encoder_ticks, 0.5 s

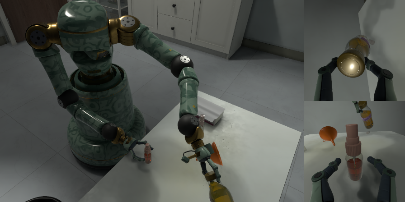R joints 38 -7 -45 70 60 -7 36, 494 186 41, 64 76 -14, 76 -64 0, 45, tips 0 -29 96, 0 28 97. L joints 89 47 -79 63 18 -31 72, 697 352 152, 87 23 -43, -41 -13 -90, 27, tips 0 19 95, 0 -19 96. Torso joints 14. Camera 1008 124 730, -76 12 -64, 16 99 0
2475,1969,1538,2847,2727,1973,2452,45,0,-29,96,0,28,97,3062,2586,1148,2762,2251,1692,2872,27,0,19,95,0,-19,96,14

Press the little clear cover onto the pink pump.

2475,1970,1538,2847,2728,1974,2452,46,0,-29,96,0,28,97,3061,2481,1162,2546,2224,1813,2861,12,0,-9,81,0,20,67,14
